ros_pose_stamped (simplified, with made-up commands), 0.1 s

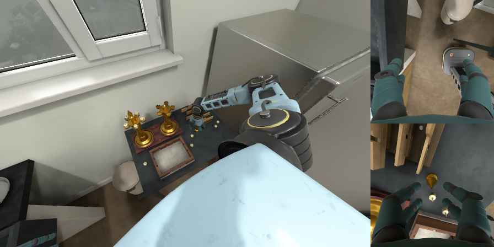R 389 -412 62, 0 0 -100, -99 -14 0, 41, tips 19 -29 131, 19 28 131, -19 29 131, -19 -28 131. L 338 393 210, 0 0 -100, 0 -100 0, 112, tips 19 66 131, 19 -66 131, -19 -66 131, -19 66 131. Base. Head -43 55. Camera 105 -49 765, 42 -39 -82, -68 -73 0
right_pose: {position: {x: 0.3892, y: -0.4116, z: 0.0623}, orientation: {x: -0.756, y: 0.655, z: 0.001, w: 0.002}}
right_gripper: {position: 0.0408}
right_thumb: {thumb_x: 0.0189, thumb_y: -0.0288, thumb_z: 0.1311}
right_index: {index_x: 0.0186, index_y: 0.0282, index_z: 0.1313}
right_middle: {middle_x: -0.0186, middle_y: 0.0287, middle_z: 0.1309}
right_ring: {ring_x: -0.0186, ring_y: -0.0284, ring_z: 0.1309}
left_pose: {position: {x: 0.3382, y: 0.3930, z: 0.2099}, orientation: {x: 1.000, y: 0.000, z: -0.001, w: 0.001}}
left_gripper: {position: 0.1117}
left_thumb: {thumb_x: 0.0186, thumb_y: 0.0661, thumb_z: 0.1310}
left_index: {index_x: 0.0186, index_y: -0.0662, index_z: 0.1310}
left_middle: {middle_x: -0.0186, middle_y: -0.0662, middle_z: 0.1310}
left_ring: {ring_x: -0.0186, ring_y: 0.0662, ring_z: 0.1310}
base: {forward: 0.0000, left: 0.0000, turn_left: 0.000}
head: {pan: -0.748, tilt: 0.957}

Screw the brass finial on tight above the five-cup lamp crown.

right_pose: {position: {x: 0.3908, y: -0.4117, z: 0.0388}, orientation: {x: -0.756, y: 0.655, z: 0.001, w: 0.002}}
right_gripper: {position: 0.0405}
right_thumb: {thumb_x: 0.0189, thumb_y: -0.0292, thumb_z: 0.1310}
right_index: {index_x: 0.0186, index_y: 0.0288, index_z: 0.1313}
right_middle: {middle_x: -0.0186, middle_y: 0.0280, middle_z: 0.1309}
right_ring: {ring_x: -0.0186, ring_y: -0.0279, ring_z: 0.1313}
left_pose: {position: {x: 0.3383, y: 0.3929, z: 0.2100}, orientation: {x: 1.000, y: 0.000, z: -0.001, w: 0.001}}
base: {forward: 0.0000, left: -0.0001, turn_left: 0.000}
